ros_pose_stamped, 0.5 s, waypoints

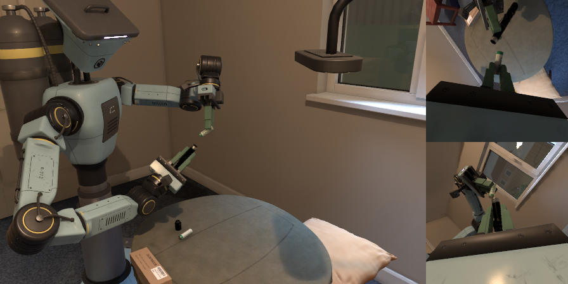R 398 -119 226, 58 66 47, 75 -20 -63, 17. L 459 -68 301, 2 -51 -86, 15 85 -50, 13. Camera 609 -1131 610, -12 94 -32, 99 12 -3
right_pose: {position: {x: 0.3982, y: -0.1193, z: 0.2263}, orientation: {x: -0.513, y: -0.014, z: -0.582, w: 0.631}}
right_gripper: {position: 0.0174}
left_pose: {position: {x: 0.4591, y: -0.0678, z: 0.3009}, orientation: {x: 0.070, y: 0.961, z: -0.265, w: 0.031}}
left_gripper: {position: 0.0127}

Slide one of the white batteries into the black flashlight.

right_pose: {position: {x: 0.3981, y: -0.1193, z: 0.2265}, orientation: {x: -0.513, y: -0.014, z: -0.582, w: 0.631}}
right_gripper: {position: 0.0003}
left_pose: {position: {x: 0.4535, y: -0.0898, z: 0.3267}, orientation: {x: 0.246, y: 0.930, z: -0.259, w: 0.081}}
left_gripper: {position: 0.0000}
